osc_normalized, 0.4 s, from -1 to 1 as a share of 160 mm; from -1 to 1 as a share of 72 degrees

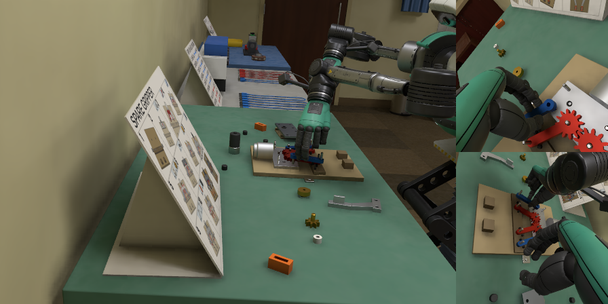R 451 -50 131, 0 -1 -100, 49 87 -1, 22, tips 15 29 124, 24 65 125, 6 65 125, -10 41 66, -22 39 60. L 538 154 52, 0 0 -100, -31 -95 0, 9, tips 15 -33 124, 24 -58 125, 7 -58 125, -10 -42 56, -22 -42 51. Base. Camera 746 1239 446, -1 -94 -35, -100 -1 5

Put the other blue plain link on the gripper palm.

[0.000, 0.000, 0.002, 0.000, 0.000, 0.000, 0.55, 0.000, 0.000, 0.000, 0.000, 0.000, 0.000, 0.000, 0.000, 0.000, 0.000, 0.000, 0.000, 0.000, 0.000, 0.000, 0.006, 0.010, -0.011, 0.000, 0.000, 0.000, 1.00, 0.000, 0.000, 0.000, 0.000, 0.000, 0.000, 0.000, 0.000, 0.000, 0.000, 0.000, 0.000, 0.000, 0.000, 0.000, 0.000, 0.000, 0.000]
